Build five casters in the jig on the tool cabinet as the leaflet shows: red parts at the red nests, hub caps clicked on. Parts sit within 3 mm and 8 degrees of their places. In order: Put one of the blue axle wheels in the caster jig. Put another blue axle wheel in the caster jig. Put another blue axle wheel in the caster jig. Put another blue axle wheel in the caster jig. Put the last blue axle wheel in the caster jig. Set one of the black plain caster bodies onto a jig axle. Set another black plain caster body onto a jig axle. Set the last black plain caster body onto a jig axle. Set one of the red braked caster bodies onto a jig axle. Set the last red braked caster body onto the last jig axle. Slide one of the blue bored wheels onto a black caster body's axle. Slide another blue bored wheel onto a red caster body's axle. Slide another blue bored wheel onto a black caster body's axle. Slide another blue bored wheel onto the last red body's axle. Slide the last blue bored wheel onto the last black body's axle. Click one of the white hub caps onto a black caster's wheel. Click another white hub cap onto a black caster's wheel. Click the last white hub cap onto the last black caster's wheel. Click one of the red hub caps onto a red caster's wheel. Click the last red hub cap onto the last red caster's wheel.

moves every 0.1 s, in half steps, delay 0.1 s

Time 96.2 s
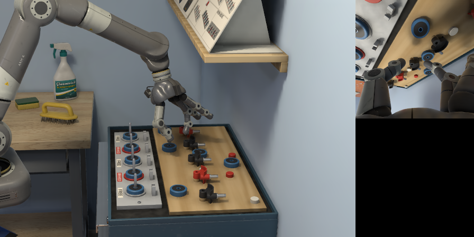C522 R509682680527594481577491564046t500464676i530624657m500533678r470624657e409580654

R546512462501528498500
R537514470500524500500e531524518
R526514479500516500500e521518516
R516512489501508498500
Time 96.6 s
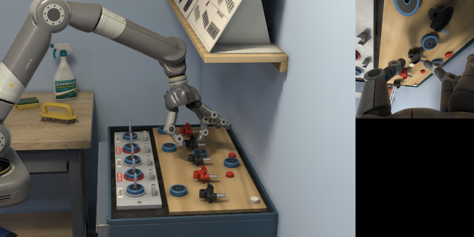C522 R518685672523594476588491546046t500464676i530624657m500533678r470624657e416585657

R506504492501504498500
hold
hold
hold
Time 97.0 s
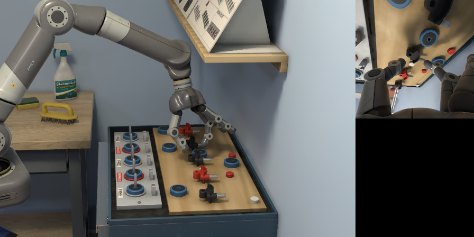C522 R519686671522595476589490544046t500464676i530624657m500533678r470624657e417586657

hold
R500514500499508502500
R499528502499514502500
R500534503
R500532500
